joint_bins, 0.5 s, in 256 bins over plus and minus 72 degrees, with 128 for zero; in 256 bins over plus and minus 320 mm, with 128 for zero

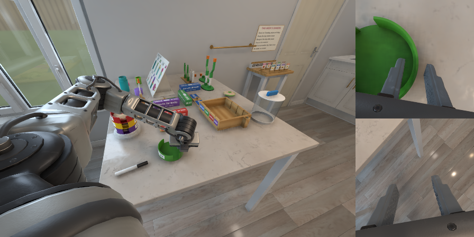R joints 105 45 -100 85 -86 64 14, 593 -208 1114, 43 21 -88, 44 -90 0, 50. L joints 82 64 -107 119 -132 77 108, 423 323 917, 33 30 -90, 67 -74 0, 30. Torso joints 478. Base. Head 43 35. Camera 104 60 1367, 60 56 -58, 68 -73 0

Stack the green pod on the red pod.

128 128 128 128 128 128 128 115 127 127 128 127 127 127 129 0 128 128 128 128 128 128
